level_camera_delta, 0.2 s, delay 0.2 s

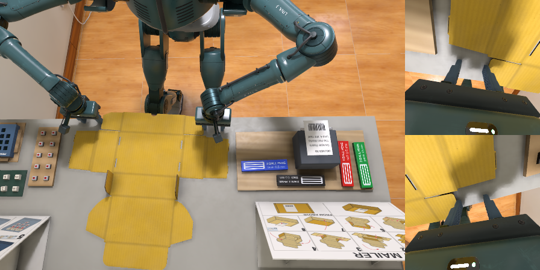R -436 968 387, -1 100 1, -100 -1 7, 49. L -4 972 355, 0 100 0, -100 0 7, 48. Base. Camera 985, -4 95 32, 100 4 0

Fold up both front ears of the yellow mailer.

R516465498500500499502 L497501500500500501501 B500500500
